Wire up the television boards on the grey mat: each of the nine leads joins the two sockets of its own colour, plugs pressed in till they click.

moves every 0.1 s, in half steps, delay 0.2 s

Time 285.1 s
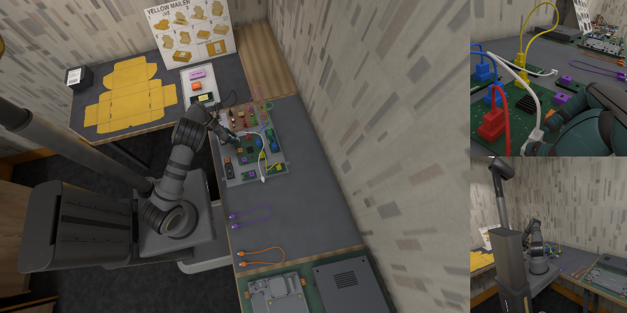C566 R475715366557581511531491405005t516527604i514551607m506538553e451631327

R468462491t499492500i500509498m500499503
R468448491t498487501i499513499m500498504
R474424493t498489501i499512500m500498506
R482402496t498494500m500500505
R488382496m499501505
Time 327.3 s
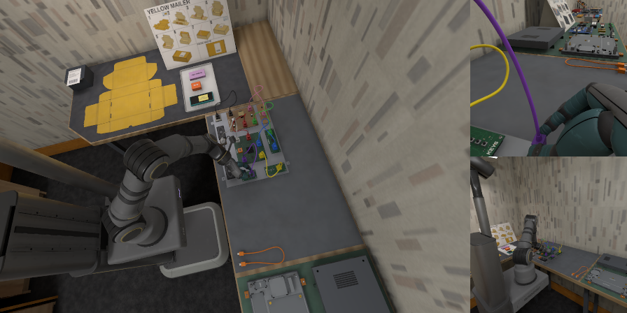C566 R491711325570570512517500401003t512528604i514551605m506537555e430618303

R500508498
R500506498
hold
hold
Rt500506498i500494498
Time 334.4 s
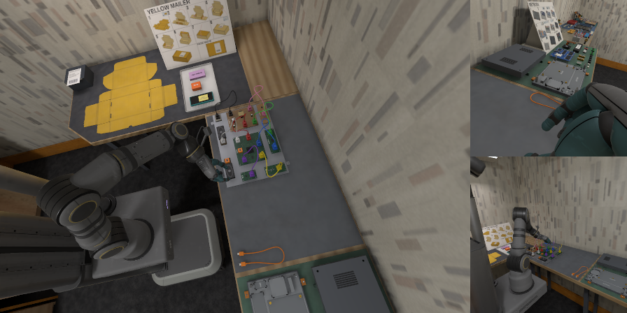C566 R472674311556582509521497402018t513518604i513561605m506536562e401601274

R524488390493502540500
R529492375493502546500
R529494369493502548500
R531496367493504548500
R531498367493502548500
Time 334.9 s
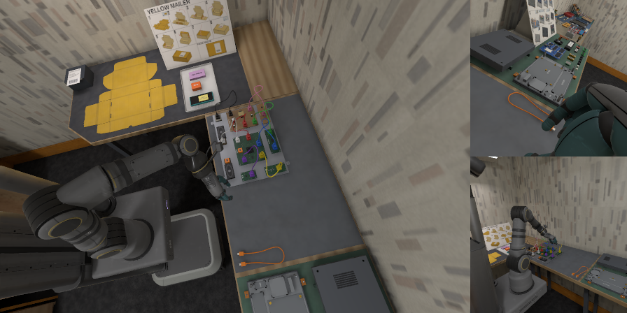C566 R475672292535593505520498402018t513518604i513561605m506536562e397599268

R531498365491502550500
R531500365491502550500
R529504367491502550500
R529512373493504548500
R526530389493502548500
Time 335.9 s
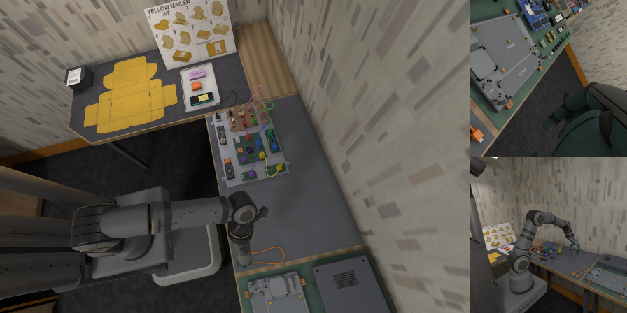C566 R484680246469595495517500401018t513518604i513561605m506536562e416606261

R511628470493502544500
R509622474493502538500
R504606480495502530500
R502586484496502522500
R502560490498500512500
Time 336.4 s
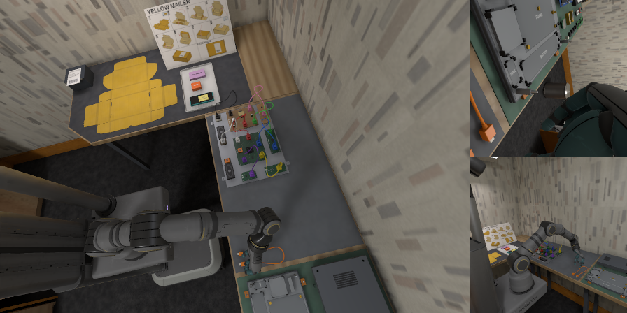C566 R485704239442581491515500401018t513518604i513561605m506536562e436625261

R502538494
hold
R500508500
hold
hold
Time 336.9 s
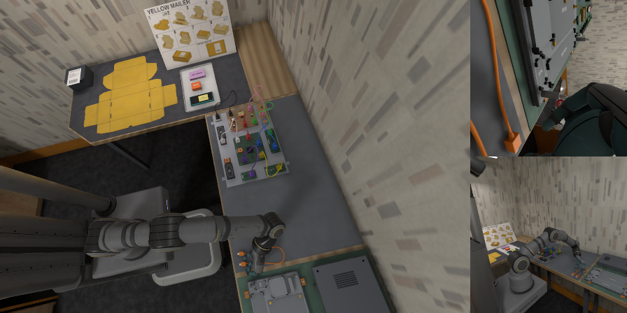C566 R485714238436576490515500401018t513518604i513561605m506536562e442636260

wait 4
R500498500
hold
R498498500
hold
hold
hold
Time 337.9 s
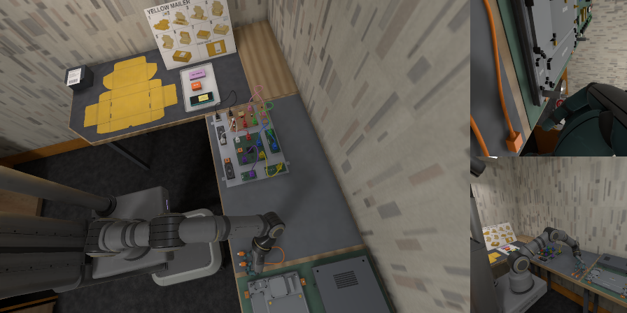C566 R485714238436576490515500401018t513518604i513561605m506536562e442636261

R498518498500502500500t500502500i500497500
R494536498502502500500t500504500i500495500
R492544498
R492538498t500503500i500495500
R496524498t500503500i500495500
Ri500495500
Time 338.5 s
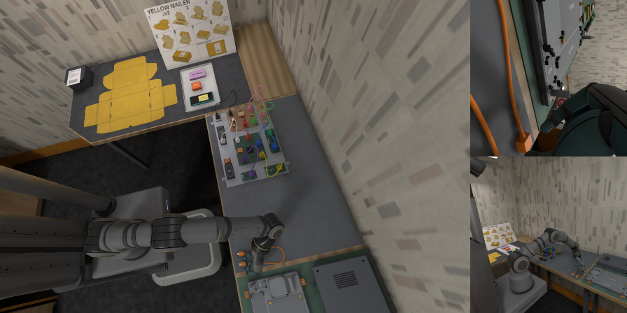C566 R484718238436576491514500401013t513521604i513557605m506536562e443638260

R500504500t499503500i500495500
Rt499503500i500495500
R500500500t500503500i501495500
Rt500504500i501494500
Rt500501500i500497499
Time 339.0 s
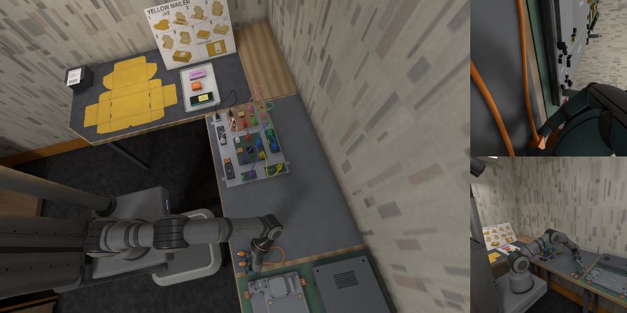C566 R484722238436576492514501401006t513524604i513550606m506536562e443640260

Rt501506498i501492497m500500498
Rt501511497i502489495m500500497
Rt501508498i501492497
R500496500t501505499i501496499m500500497
R500490500m500500497
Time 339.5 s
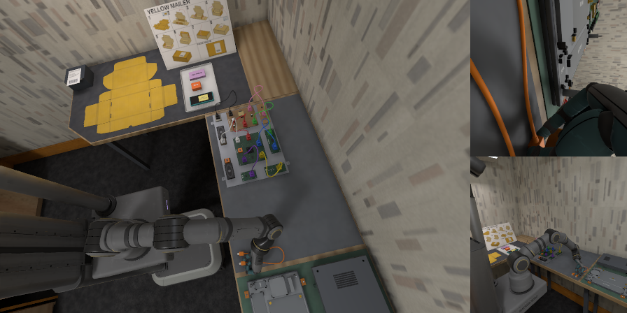C566 R484722238436576492514501401004t513525604i513547605m506536560e443640260

R500476500498500498500
R498460500m500500498
R494438504496498494500e478450512
R490414506492498488500
R486392510488496480500
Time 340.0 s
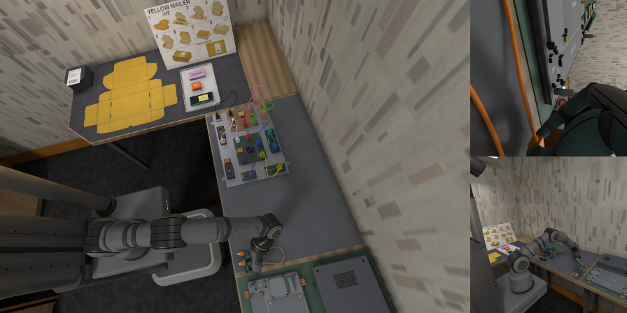C566 R484718238437577491514500401004t513525604i514548606m506536557e443637260

R480376514485496474500
R476366516483494470500
R474362517483494468500
R474360519483492466500t500506498i500494497m500501499
R474360523485492464500t501507498i501492497m500501498
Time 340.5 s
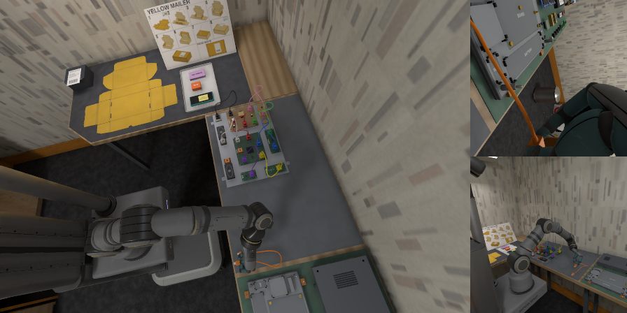C566 R481696240450585482516489402004t513525604i514548606m506536557e432620263

R473360527487492462500t501508498i501492497
R473362535489492462500t501509498i502491497m500500498
R475370544491494462500t501511497i502490496m500500498
R475382554493492462500i502489496
R475404562497492462500t501512497i501488496
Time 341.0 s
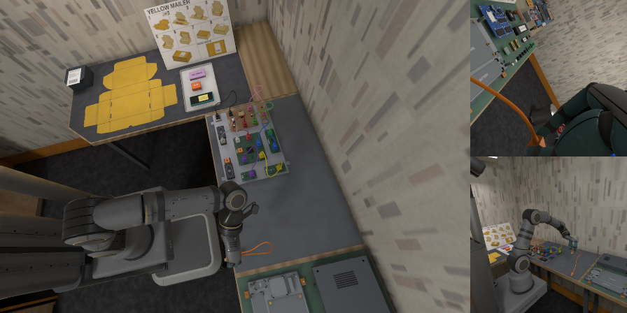C566 R476669245474592471517475405004t513526604i514548605m506537554e413604264

R475428569499492462500t501508498i501492498
R476452576501492462500t501505499i501495499
R478472580501492462500i501495498m500500501
R480488584503492462500
R480502584505492466500m500500502
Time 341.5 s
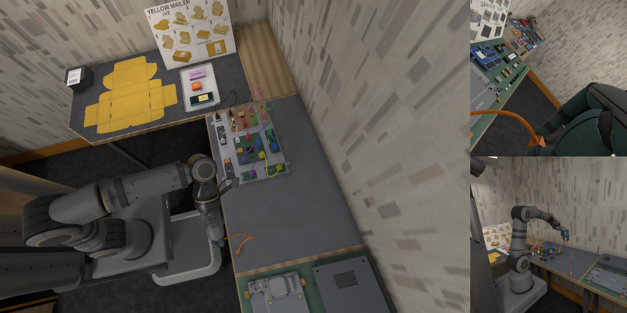C566 R472652258501595469514469406004t513526604i514548606m506537553e397598264

R482518584507494468500
R482532582507494474500
R482546580506494476500
R482554578506494478500
R482560576508494476500
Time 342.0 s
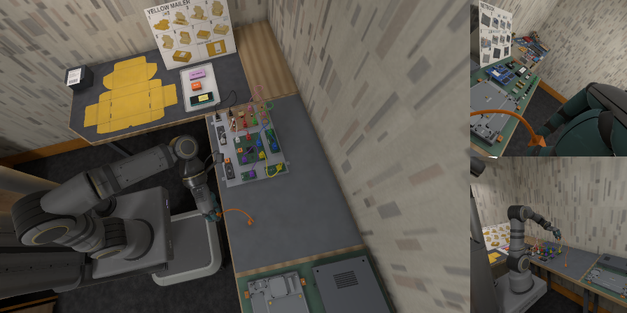C566 R469654275524593472512469406005t513526604i514548605m506537555e393597265

R482564576510494476500
R482566580513492474500
R482568584515490470500
R482568590517490468500
R484566596519490468500
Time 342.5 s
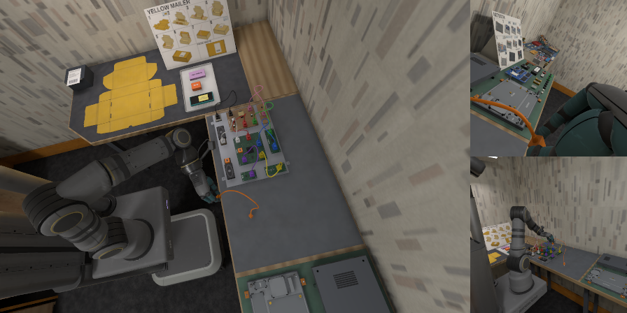C566 R466666291541589479511472405005t513525604i514548605m506537555e396599270

R486562602523490468500
R488558608525490470500
R490554610525488470500
R494552608527488473500
R498554606527488473500
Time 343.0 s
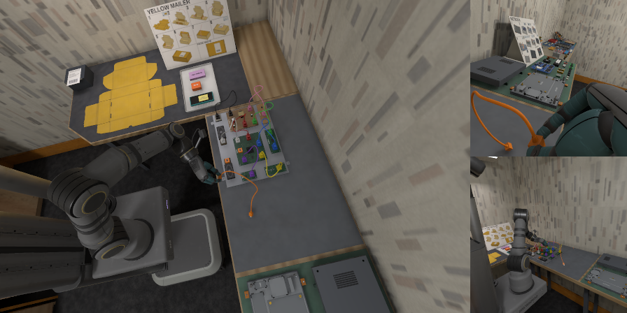C566 R464679311560580493513482402005t513525604i514548605m506537555e403603279

R500558602526490477500t501506498
R500568594522492480500t501507498i501493498
R500582586516494484500t501509498i501492498m500500499
R501592568512494490500t501510497i502490497m500500498
R499596550t501510497i502489496
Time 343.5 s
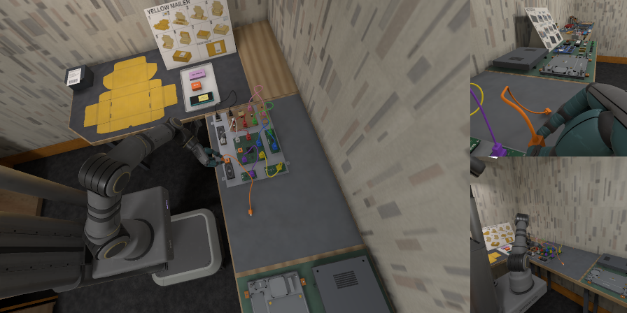C566 R464690332573568510517496402004t513526604i514548605m506537555e409612292

R497586530t501511496i502487495
R498572516
R500552506t501508498i501492497
R500534502t500505499i500495498
R500520498500500500500m500500501
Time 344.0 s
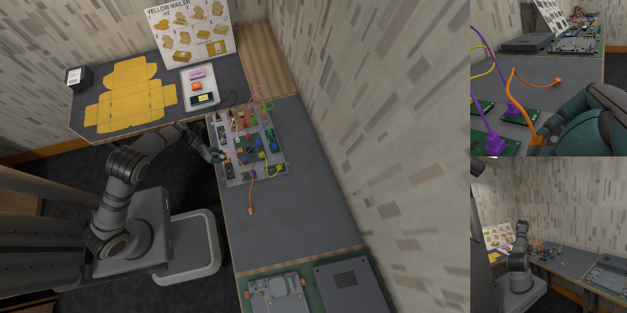C566 R464707341575565514519499402004t513526604i514548605m506537553e413625303

hold
Rm500500502
hold
hold
hold
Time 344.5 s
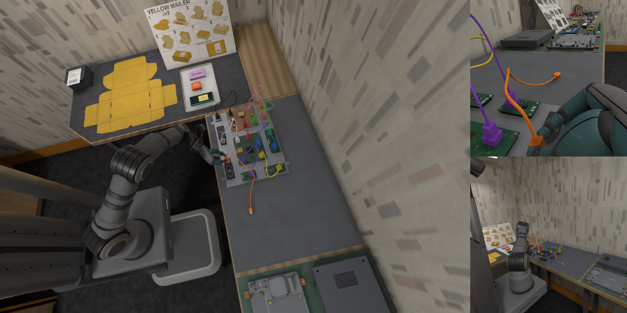C566 R464711341575565514519499402005t513525604i513548605m506537555e414628305

hold
hold
hold
hold
hold
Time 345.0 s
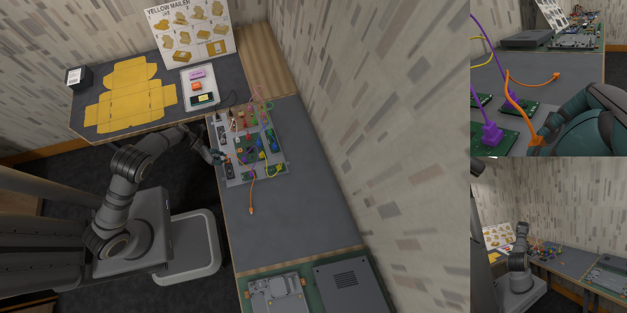C566 R464711341575565514519499402005t513525604i513548605m506537555e414628305

hold
hold
R498504500500498488500
R498510498500498476500
R498512498498498476500
R500512498
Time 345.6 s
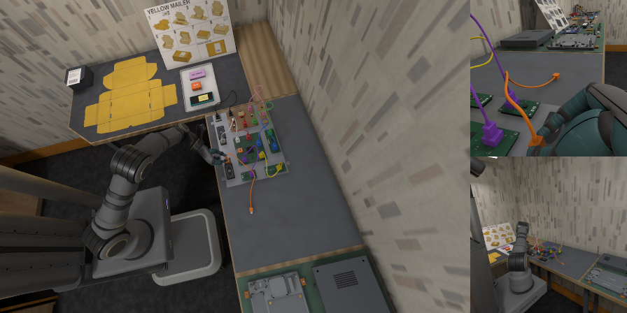C566 R464711341575564514519499402005t513525604i513548605m506537555e413628305

R500508498
R500508498
R500506498
hold
hold
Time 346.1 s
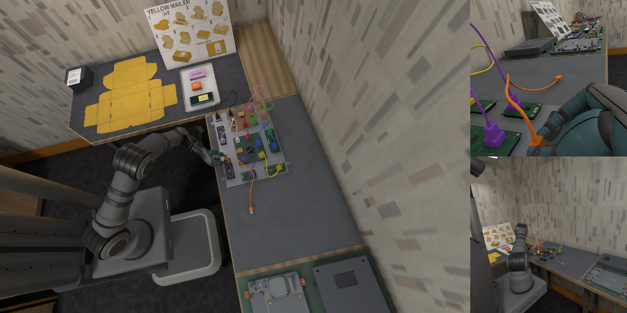C566 R463713341582556514520496402005t513525604i513548605m506537555e412631308

Rt500508498i501493498
Rt500509498i501492498m500500499
Rt500510497i501491497m500500498
R502502498500498506500t501516495i503484494
R502502498496494516500t502523490i505476488
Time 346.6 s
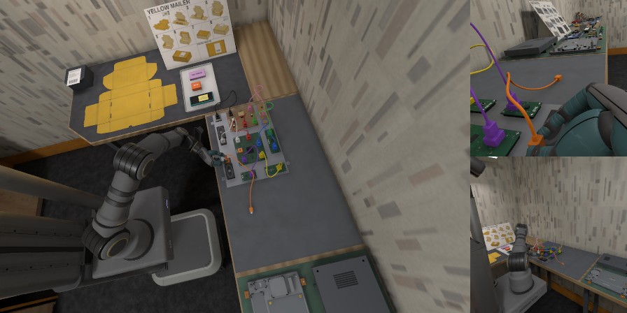C566 R463713341582556514520496402004t513526604i513548606m506537555e412632308

R504504500492490524500t502524490
R508504500489488530500t502525490i504475488
R510506500491488532500t502524490
R510504500491492534500
R506506500493496534500
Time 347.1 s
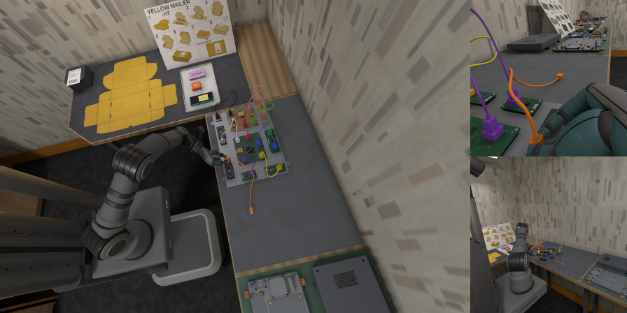C566 R463713341575564515524495403002t514527604i513548606m506537553e413630306

R498506498493498534500
R494508498493498528500
R492508498496498520500
R496510500
R504510500t499523490i505474486
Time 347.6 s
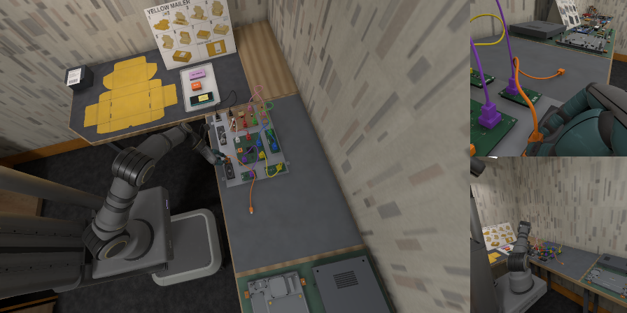C566 R464714341560579514528496404002t515528604i514548606m506537553e416627302

R508510502
hold
R504508500500500502500
R502506500
hold
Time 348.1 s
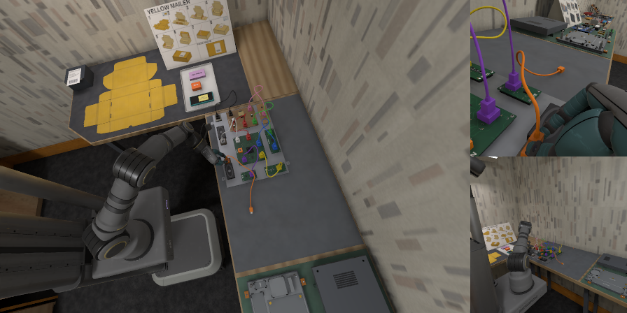C566 R464714341557581513529496404002t516528604i513548606m506537553e417627302

Rt498522491i505474487
Rt498526488i506470483
R500508500496498500500t499529485i507467480
R500510502492498500500t500530484i507467479
R500512502488496500500
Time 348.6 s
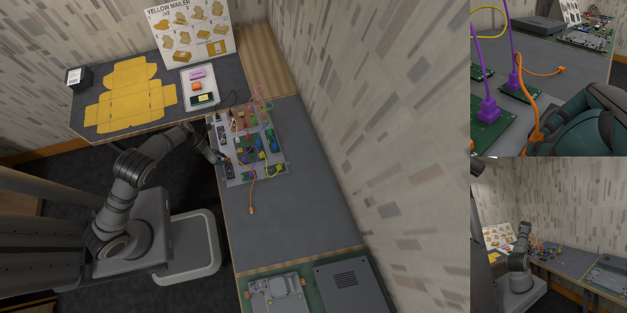C566 R464714341557581513529496404002t515528604i514548606m506537553e417627302

R500512502488496500500t500530485
R500512502
hold
hold
hold
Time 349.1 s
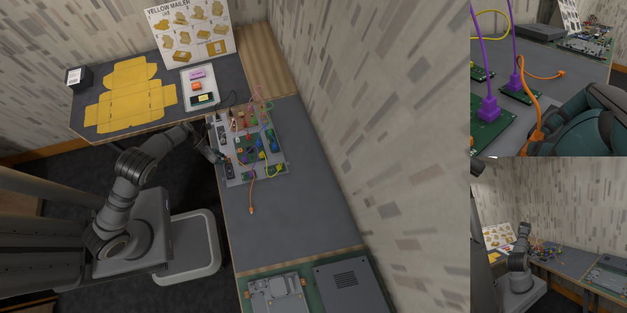C566 R463715341557581509530490405001t515529603i514548606m506537553e417629304

R500502500500500500500t499523490i505473486
R500494498t499508498i501490497
R496490498t500499500i500501500
R492488498t500499500i500501500
R480482496t500498499i500501499
R472474493i500501499
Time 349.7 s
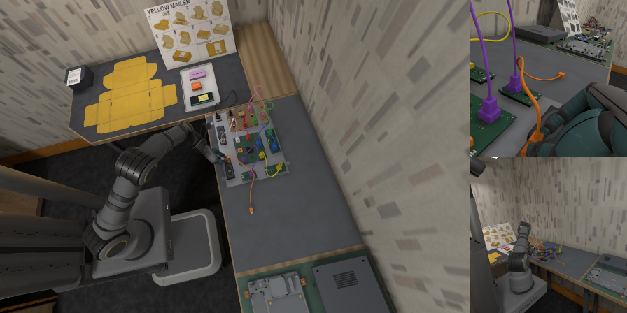C566 R463714341558581509530489405003t515527604i513550606m506537553e416629303

R468462491498498502500t500495500i500506499m500500501
R470450489496496504500t499489501i500512500m500499504
R482430486490490510500t499488501i500513500m500499503
R494414482484484514500t499492501m499499506
R506398478476478520500m499500505
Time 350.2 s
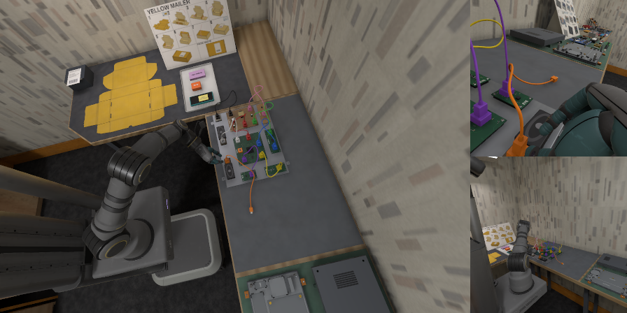C566 R458709341557582509531489406012t514522604i513556605m506537554e414624301

R512390476472474521500t499499500m499500505
R518384476468470523500
R521384474467470525500
R527392469465468525500
R533406459465468525500
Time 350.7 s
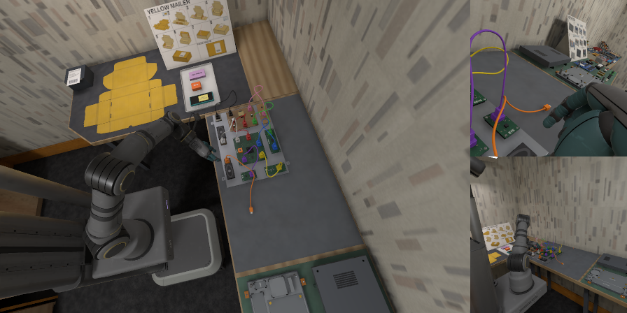C566 R458690337546589503546480414023t513514604i513565605m505536562e410613291

R543430443465468525500
R553454429467468525500
R562476415467468525500
R568488407467468525500
R570496401465468525500
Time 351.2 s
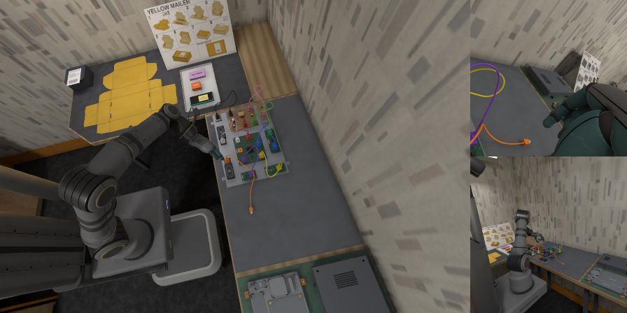C566 R465673328530595490568472432023t513515604i513565605m505536562e406605281

R572500401465468525500
R568506403465468525500
R564516411467468525500
R556538423467470525500
R545560439467470525500
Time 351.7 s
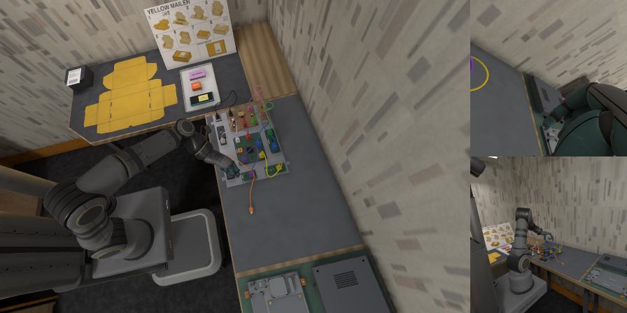C566 R478672309517595474585472455023t513515604i513565605m505536562e404602273

R535584455465468525500
R527602467465468525500
R523614474467468525500
R518618476468468523500
R516618478470470523500
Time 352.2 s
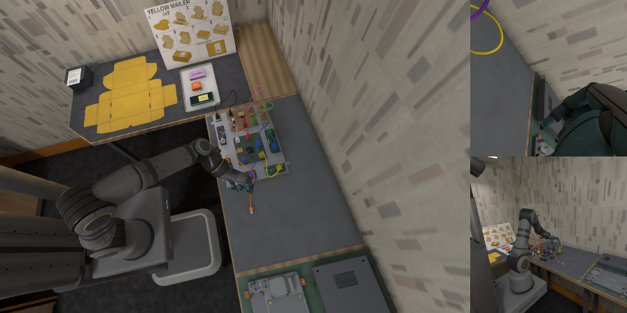C566 R486684296508589455596481480023t513515604i513565605m505536562e411604272

R514612480472472521500
R512600484478478518500
R508584488484484514500
R504562492
R502540496
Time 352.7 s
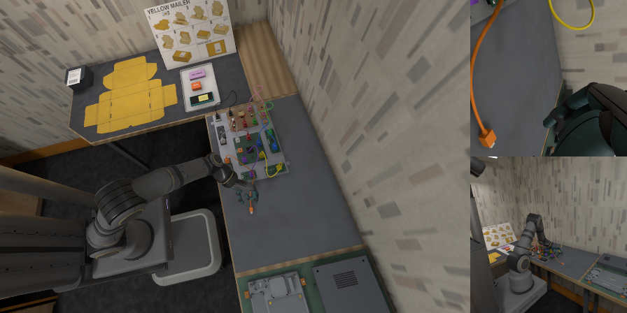C566 R489706292505579438600495502023t513515604i513565605m505536562e423614276

hold
R500510500500498500500
hold
hold
hold
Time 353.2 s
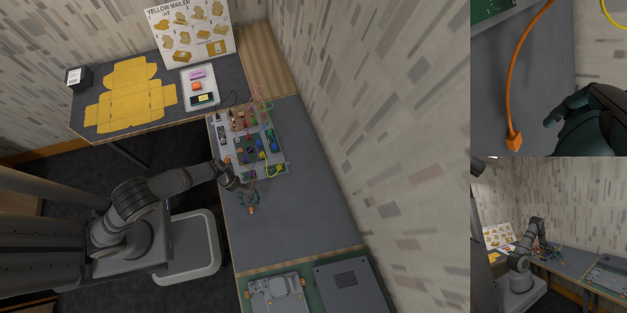C566 R490714291505576435600499506023t513515604i513565605m505536562e427618278

R502518494t500503500i500497500
R502536490502500500500t500505500i500495500
R502544490
R502538492t500504500i500495500
R502524494t500504500i500495500
